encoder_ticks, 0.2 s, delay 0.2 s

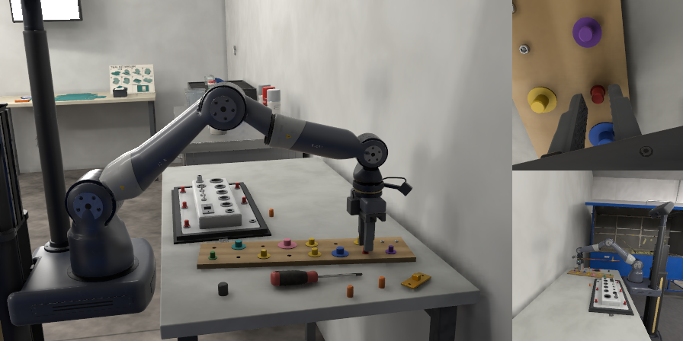R joints 10 61 43 0 77 -9, 673 -104 38, -1 1 -100, -1 -100 -1, 24. Torso joints 461. Base. Camera 237 -1196 531, 16 95 -26, 99 -17 -3
2160,2739,2536,2054,2921,1945,24,461,0,0,2048

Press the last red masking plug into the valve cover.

2160,2746,2543,2054,2908,1944,24,461,0,0,2048
